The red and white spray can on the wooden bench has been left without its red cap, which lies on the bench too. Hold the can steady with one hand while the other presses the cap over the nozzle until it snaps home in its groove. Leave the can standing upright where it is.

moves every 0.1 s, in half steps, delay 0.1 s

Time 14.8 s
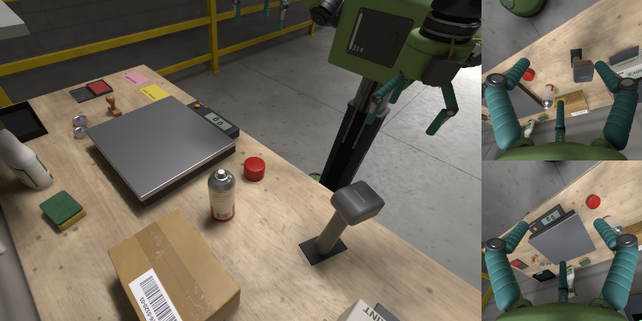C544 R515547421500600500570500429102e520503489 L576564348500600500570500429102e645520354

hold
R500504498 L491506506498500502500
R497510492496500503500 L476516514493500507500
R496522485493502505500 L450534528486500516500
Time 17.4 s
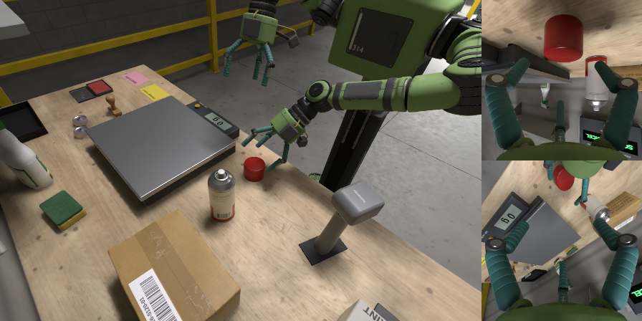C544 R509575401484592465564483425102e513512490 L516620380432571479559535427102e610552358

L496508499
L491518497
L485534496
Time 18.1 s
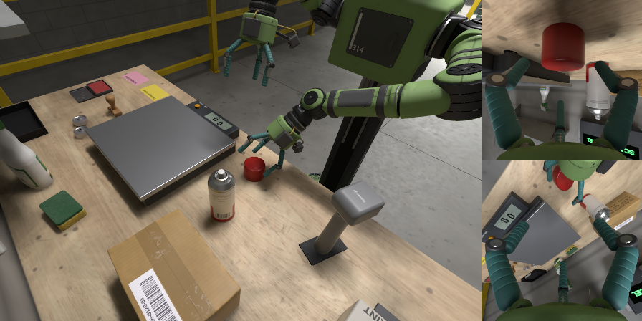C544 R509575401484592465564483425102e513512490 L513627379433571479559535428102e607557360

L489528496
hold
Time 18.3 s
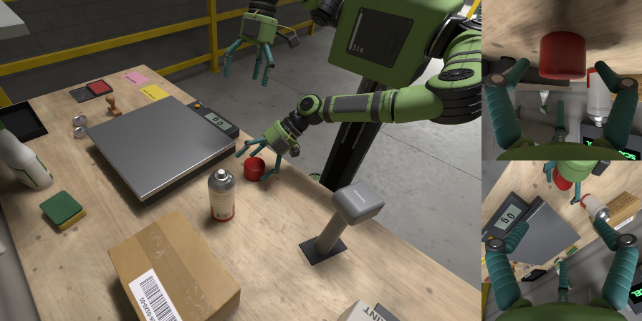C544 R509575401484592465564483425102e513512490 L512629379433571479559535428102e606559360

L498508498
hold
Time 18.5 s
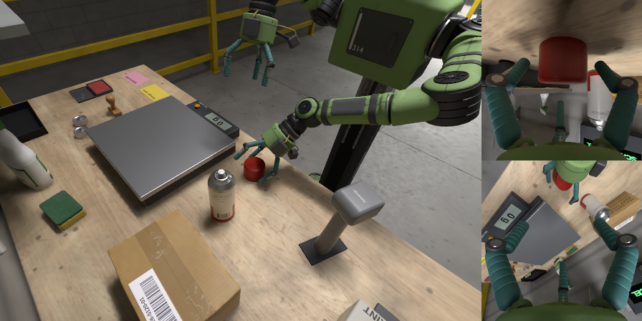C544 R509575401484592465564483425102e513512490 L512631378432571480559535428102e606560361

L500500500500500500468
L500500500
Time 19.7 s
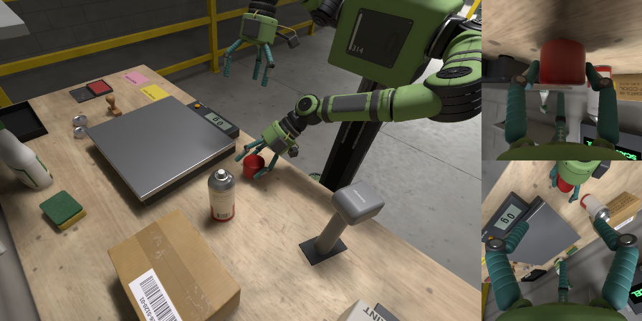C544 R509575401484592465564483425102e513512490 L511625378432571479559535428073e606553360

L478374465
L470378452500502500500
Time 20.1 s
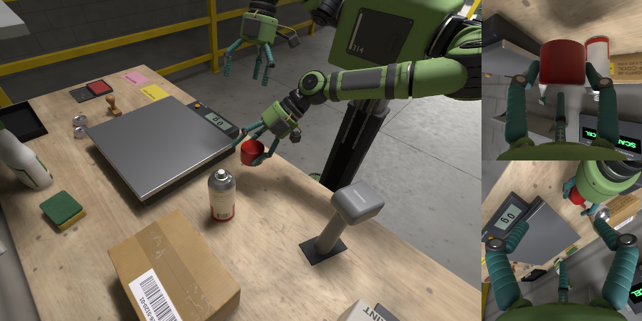C544 R509575401484592465564483425102e513512490 L508606372433571480559535427073e608541360

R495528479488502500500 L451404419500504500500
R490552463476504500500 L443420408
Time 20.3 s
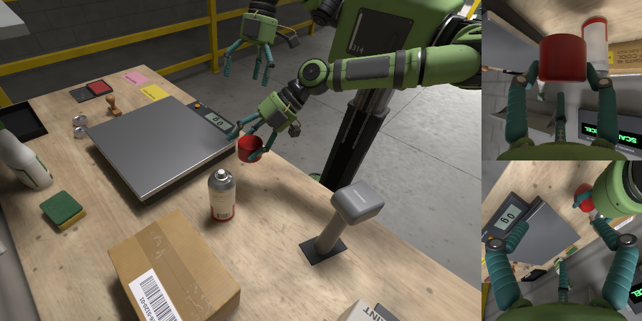C544 R509575400484592464564482426102e513513490 L504598367433571480558535427069e608538361

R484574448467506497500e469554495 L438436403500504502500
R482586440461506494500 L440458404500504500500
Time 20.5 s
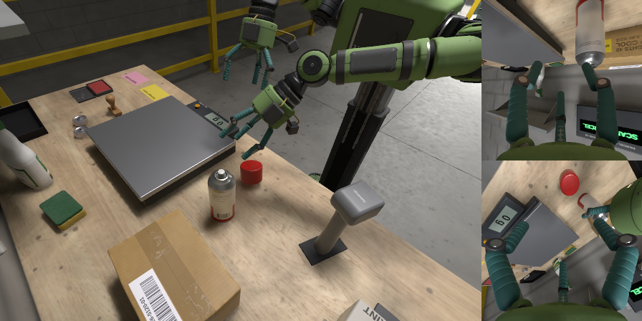C544 R508579398483590459563478426102e511516489 L500591360432571481558535426069e606538363

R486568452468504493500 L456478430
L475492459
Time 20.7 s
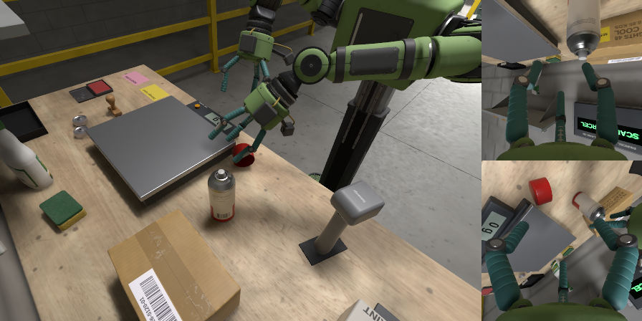C544 R507584394483586452562472427102e510519489 L496588354432571482557536426069e605539363

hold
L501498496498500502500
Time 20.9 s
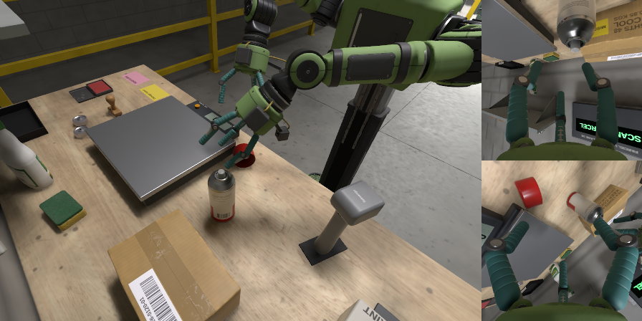C544 R506589391485583446561465429102e508522488 L493588349432571482557535426069e602542365

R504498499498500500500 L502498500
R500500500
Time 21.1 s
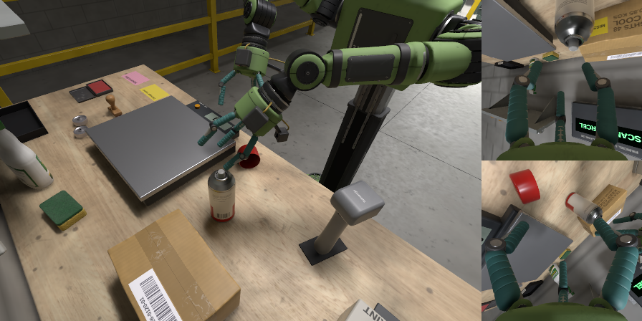C544 R506589391485582445561464429102e508523489 L494587349432571482556535425069e602542365

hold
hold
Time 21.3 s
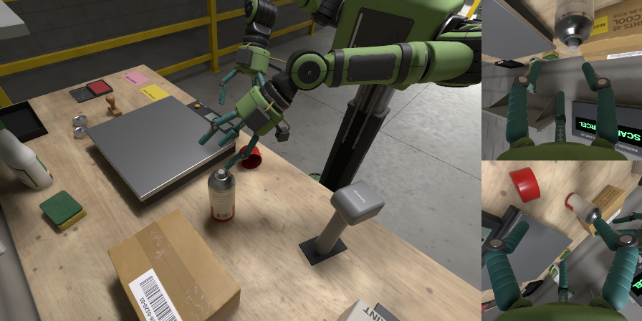C544 R506589390485582445561464429102e508523489 L494587349432571482556535425069e602542365

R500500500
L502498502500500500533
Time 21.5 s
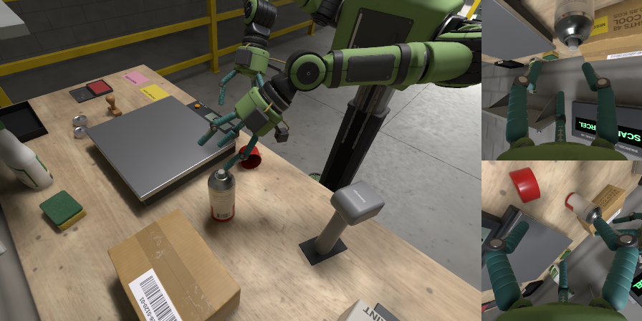C544 R506590390485582445561464429102e508523489 L493588349432571482556535425069e602542365

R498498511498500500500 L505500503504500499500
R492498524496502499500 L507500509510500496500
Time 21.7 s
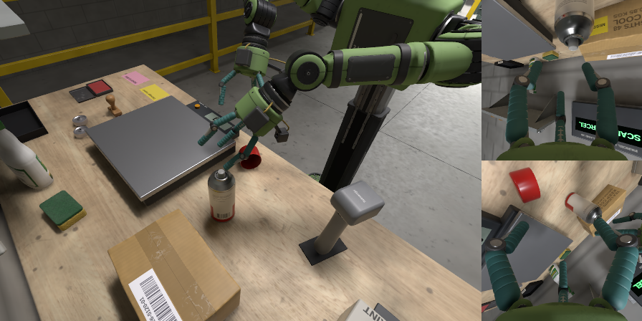C544 R506589390485582445561464429102e508523489 L493587349432571482556535425070e602542365

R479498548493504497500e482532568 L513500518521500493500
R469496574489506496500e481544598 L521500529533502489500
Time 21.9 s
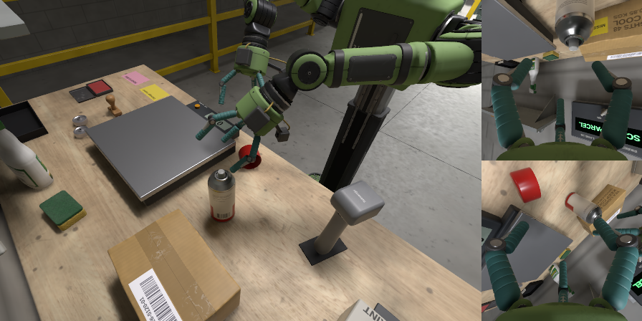C544 R505589392485581444560463430102e507524493 L494588349432572484557537426102e602542365

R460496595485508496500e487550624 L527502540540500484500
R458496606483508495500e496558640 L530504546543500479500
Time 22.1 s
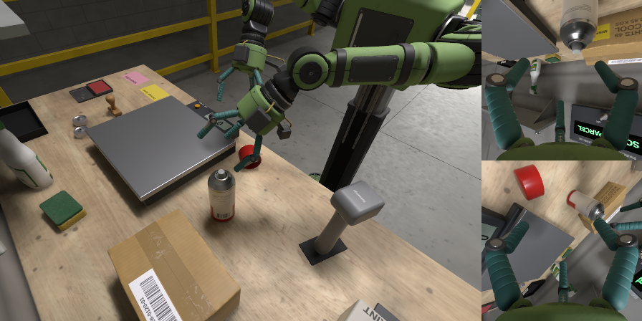C544 R503589398485580442559460430102e505528501 L496587351434575490558542430102e603543364

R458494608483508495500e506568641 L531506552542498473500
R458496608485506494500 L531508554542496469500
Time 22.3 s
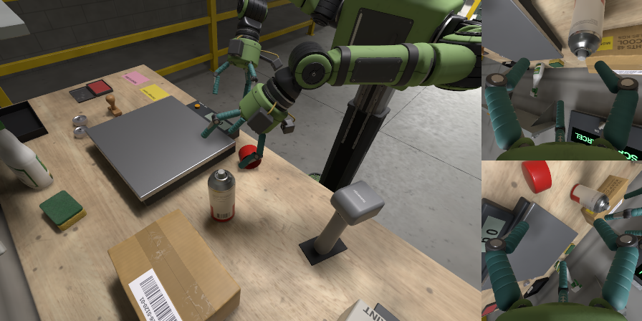C544 R500588406485577438557456430102e505533513 L498588355439579499560546435102e602543365

R457496602485506494500 L529514558537494466500
R460498593487506494500 L528518562534494462500
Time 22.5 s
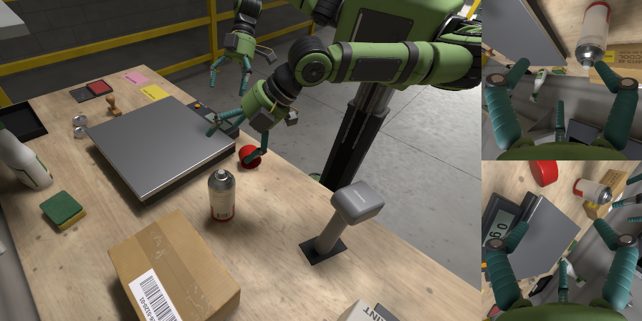C544 R496588414485575435555452431102e507539523 L500588359445583507565548441102e600543366

R469496574489506496500 L528522564528492459500
R478498554491504495500 L529526568521490456500
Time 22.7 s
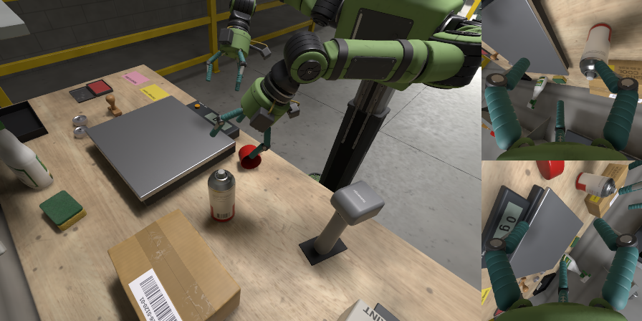C544 R493588422485572433553449433102e509543531 L502590364454587514571546446102e597544370

R487498532 L530532572515486453500
L528538575509484452500
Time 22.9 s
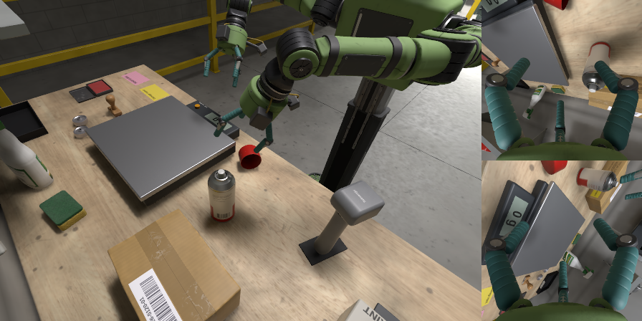C544 R492588425485571432552447433102e510545533 L504591368461590518575543450102e595544372

L527546579501480453500
L523554583493480455500
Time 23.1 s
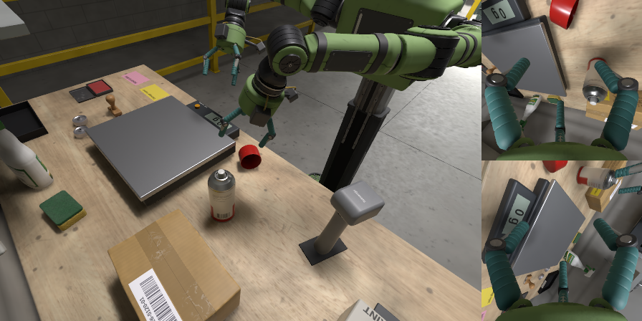C544 R491587427485571431551446434102e511546536 L507595375475595520584531455102e588545380

L522568590484478460500
L519582592476476465500
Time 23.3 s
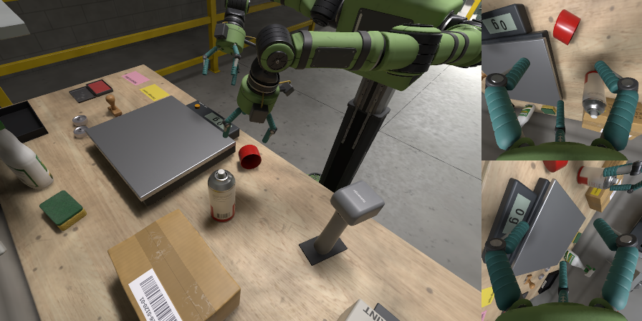C544 R491588427485571431551446434102e511546536 L508598380483597518588523459102e587545382

L515592585474478474500
L509598569477482481500
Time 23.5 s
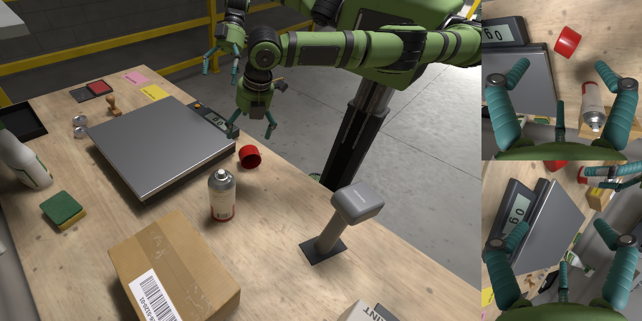C544 R491587427485571431551446433102e511546536 L510605389494599510593509465102e583548389

L505584546482488491500
L502566528
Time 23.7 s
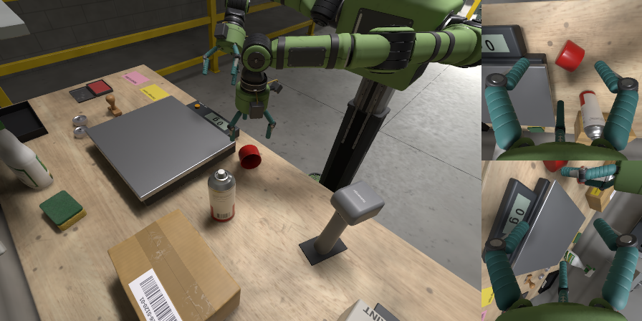C544 R491587427485571431551446433102e511546536 L511611393498600504595503468102e582549391

L502540512
L501522506
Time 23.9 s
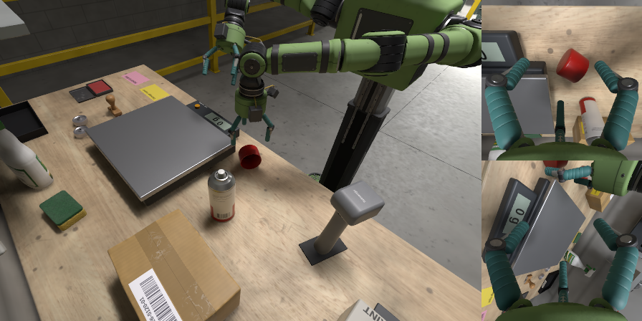C544 R491588427485571431551446433102e511546536 L511618396500600500596500471102e581553394

L500508502500500500500
L500502500
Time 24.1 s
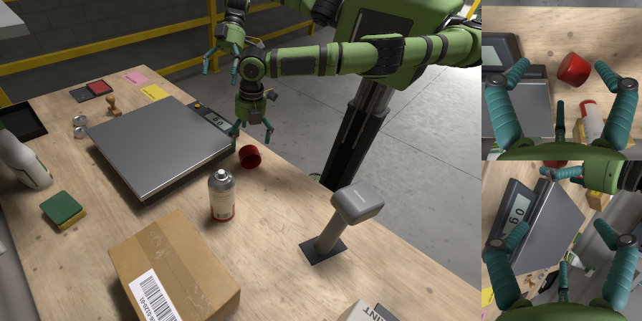C544 R491587427485571431551446433102e511546536 L511620397500600500596500471102e580553394

hold
hold
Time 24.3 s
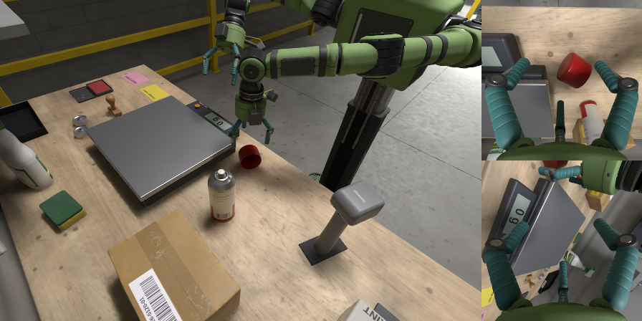C544 R491587427485571431551446433102e511546536 L511620397500600500596500471102e580553394

L500510498
L500522498
